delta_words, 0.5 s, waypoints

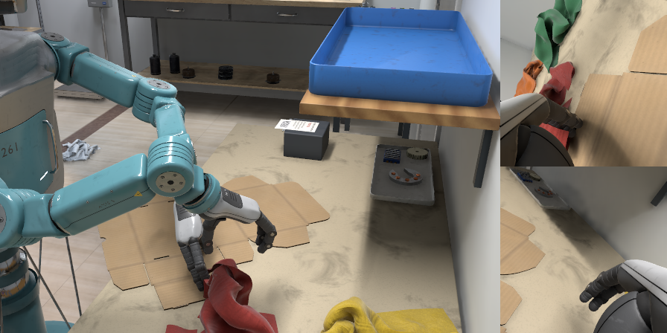R -29 515 764, -6 97 22, 98 2 20, 75, tips 15 2 124, 21 92 125, 4 92 126. L -91 607 831, 33 94 0, -4 1 100, 96, tips 15 13 122, 21 -107 124, 4 -106 125. Base. Camera 621, 0 43 90, 100 1 0

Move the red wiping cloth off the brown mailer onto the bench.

R right 10 down 27 near 7 tipaway 0 close 1t500500500i500500500m500500500 L right 1 down 25 away 9 tipaway 3 ccw 1 tipleft 1 close 6t506494501i504527505m501501500 B500500500
